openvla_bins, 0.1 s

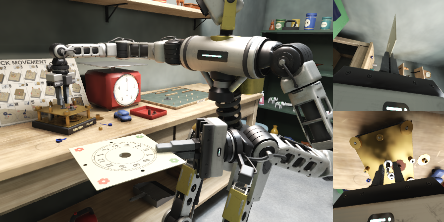R -440 -41 1045, -3 96 28, 41 -24 88, 24. L -8 76 469, -97 4 -24, 3 -96 -27, 1. Base. Camera 370, 3 -96 -27

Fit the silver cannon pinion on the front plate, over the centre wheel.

128 126 128 128 128 128 56 128 128 128 128 128 128 0 128 128 128
